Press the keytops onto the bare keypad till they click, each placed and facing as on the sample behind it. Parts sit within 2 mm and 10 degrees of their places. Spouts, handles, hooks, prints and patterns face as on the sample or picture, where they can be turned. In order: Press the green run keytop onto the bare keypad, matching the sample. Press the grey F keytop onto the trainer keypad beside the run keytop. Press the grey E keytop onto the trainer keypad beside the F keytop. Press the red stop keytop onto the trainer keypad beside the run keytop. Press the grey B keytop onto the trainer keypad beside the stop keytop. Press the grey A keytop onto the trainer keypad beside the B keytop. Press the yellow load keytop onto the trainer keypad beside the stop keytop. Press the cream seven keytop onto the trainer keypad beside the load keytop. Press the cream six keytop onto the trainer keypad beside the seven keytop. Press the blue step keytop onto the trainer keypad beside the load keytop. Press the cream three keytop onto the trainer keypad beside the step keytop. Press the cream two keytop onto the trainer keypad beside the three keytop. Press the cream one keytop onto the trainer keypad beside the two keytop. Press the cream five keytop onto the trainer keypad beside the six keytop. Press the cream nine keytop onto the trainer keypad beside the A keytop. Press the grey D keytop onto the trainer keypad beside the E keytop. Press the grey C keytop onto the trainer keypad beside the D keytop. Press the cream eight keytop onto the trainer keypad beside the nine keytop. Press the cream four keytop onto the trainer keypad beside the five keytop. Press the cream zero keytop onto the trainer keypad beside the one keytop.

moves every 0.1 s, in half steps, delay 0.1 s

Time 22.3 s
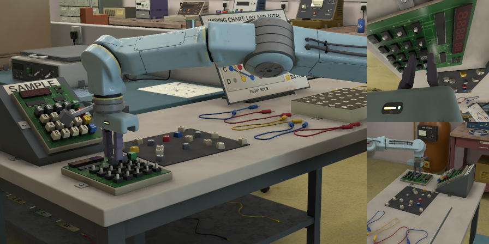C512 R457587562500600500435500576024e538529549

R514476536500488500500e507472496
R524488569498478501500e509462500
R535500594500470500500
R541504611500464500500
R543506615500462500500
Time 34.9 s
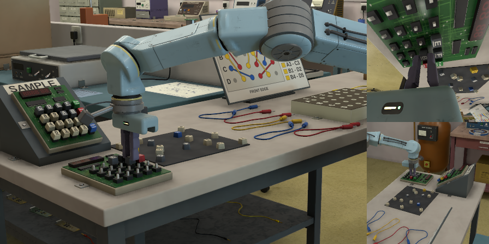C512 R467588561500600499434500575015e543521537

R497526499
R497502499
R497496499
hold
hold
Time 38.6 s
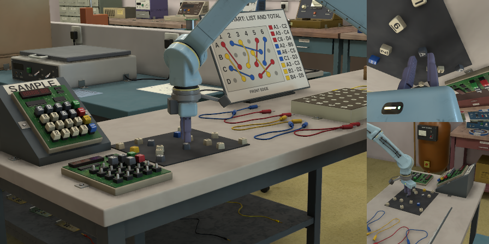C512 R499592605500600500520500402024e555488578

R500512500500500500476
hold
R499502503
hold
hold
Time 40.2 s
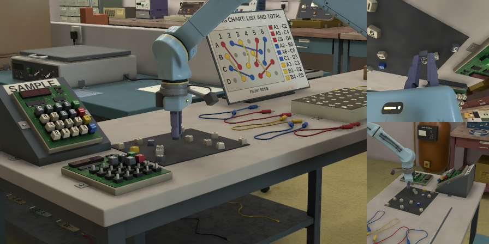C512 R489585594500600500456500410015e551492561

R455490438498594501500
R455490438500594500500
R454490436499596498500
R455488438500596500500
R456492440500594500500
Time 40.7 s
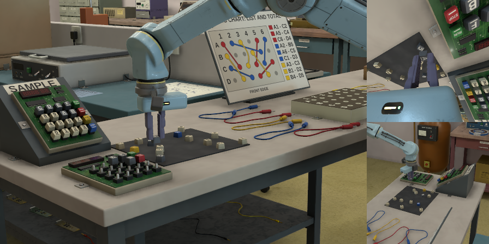C512 R478582578500600500404500471015e548501548

R456498437498594501500
R456502440498592501500
R461502446498586501500
R468508456498570501500
R476514467500552500500
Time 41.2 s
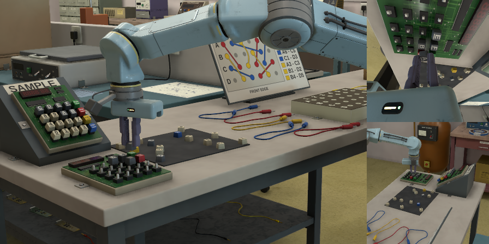C512 R465582561500600500420500561015e543519539

R486512482500530500500
R493506495500514500500
R497500499
hold
hold
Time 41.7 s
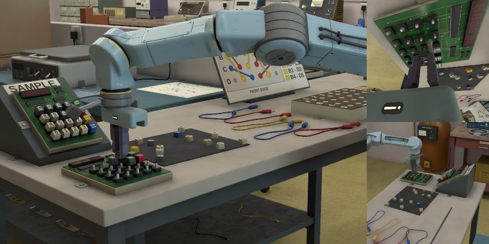C512 R462584557500600500434500575015e541523540

R500502500
hold
R500502500
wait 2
R500510500
R500518500
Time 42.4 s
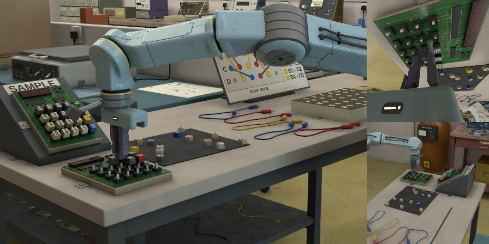C512 R462584557500600500434500575015e541523539

R500522500
R500522500
R500530500
R497542499e494528496
R496550500499502498500e495534498
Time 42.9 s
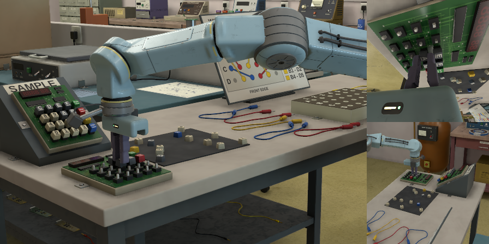C512 R462588557499600500434500575015e541525539

hold
R498526501
R498502501
R500496500
hold
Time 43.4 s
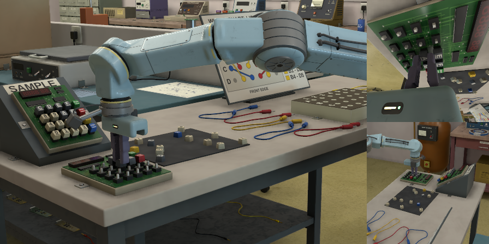C512 R462588557501600500434500575015e541525539

hold
R498496501500500500510
R499496503500500500509
hold
hold
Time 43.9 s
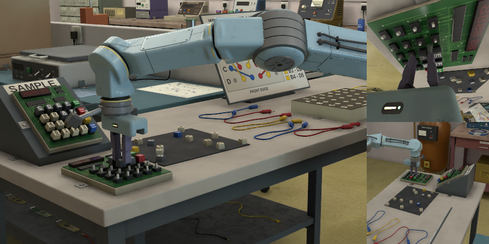C512 R462587558500600500434500575024e541525539

R499492498
R501476497
R504472516500514500500
R507484548500540500500
R511498578500564500500
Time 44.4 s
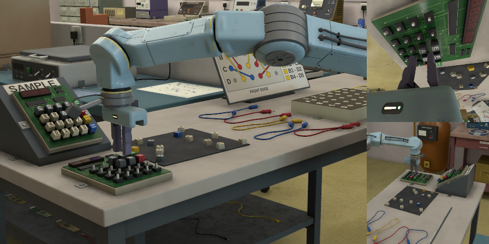C512 R463583562500600500446500584024e541522541

R513502595500580500500
R514506603500588500500
R514516605500590500500
R514524605500588500500e484530540
R513528599500584500500e485536541
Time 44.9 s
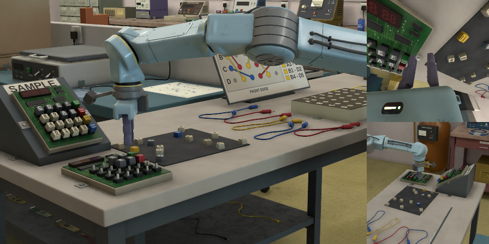C512 R467586590500600500524500597024e538526550

R513528586500574500500e487532540
R510522567500558500500e491526534
R507514544500538500500
R502510521500520500500
R500504509
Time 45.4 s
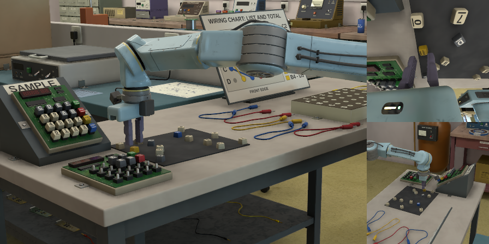C512 R469591605500600500566500575024e536532558

R501500502
hold
R499500498500500500500
hold
hold
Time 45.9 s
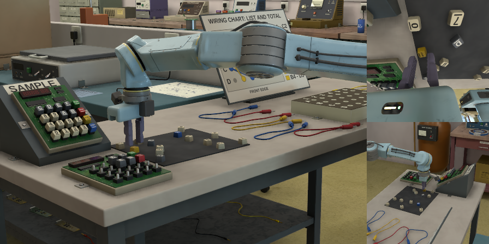C512 R469591606500600500567500574024e536532558

R499506498
R497514499500498500500
R497516499
R499512498500500500476
hold
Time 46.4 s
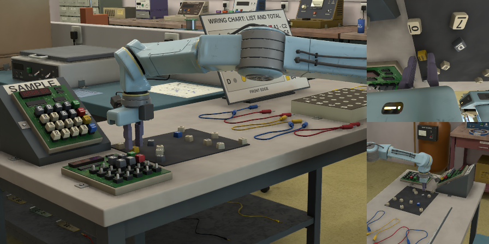C512 R469594606500600500566500575023e536534559

R499502498
hold
hold
hold
hold
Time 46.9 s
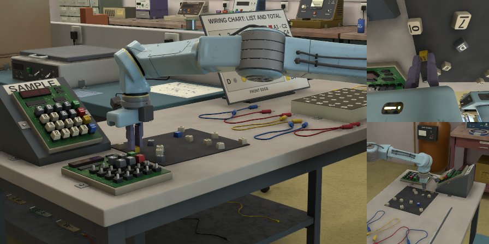C512 R469594605500600500566500575015e536534558

R500478500
R500460496500496500500
R505462470500472500500
R510474441500446500500
R514474418500428500500
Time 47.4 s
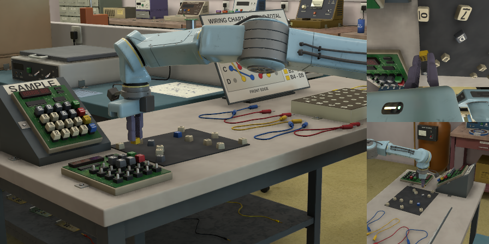C512 R470587599500600500549500587015e537527553

R516472409500416500500
R516476404500412500500
R516482404500412500500e532458439
R515490407500414500500
R515498411500420500500
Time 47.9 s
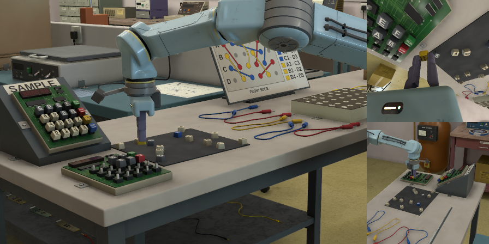C512 R474581573500600500469500595015e545514536

R513506428500434500500
R508512451500452500500
R503510471500472500500
R503506487500488500500
hold
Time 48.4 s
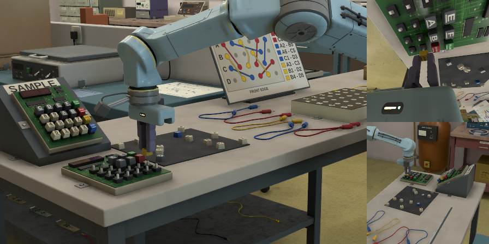C512 R476583560500600500434500575015e549511530

hold
R500500500
hold
R500502500
R500510500
R500520500500502500500
R500522500
R499522498
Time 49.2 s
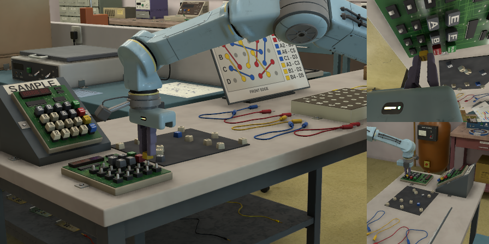C512 R476586560500600500435500576015e549512530

R497530499
R496542500
R496548500
hold
R496526502
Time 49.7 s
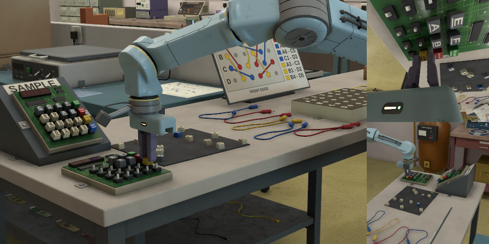C512 R476588560500600499435501576015e548513530

R498502501
R498496501
hold
hold
R498496501501500502510
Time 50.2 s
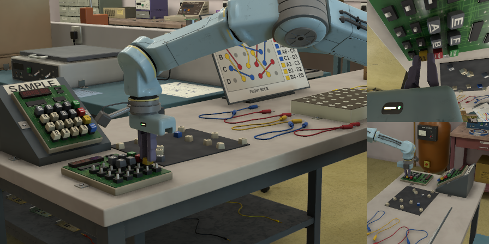C512 R476588560500600500435500576015e548513530

R499496503501500502509
hold
hold
R499492498
R499476498
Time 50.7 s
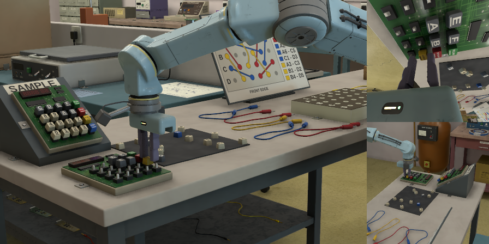C512 R476587560500600500435500576024e548512530

R498472510500484500500
R498482530500456500500
R494494550500432500500
R493498562500414500500
R494502566500406500500e487486563
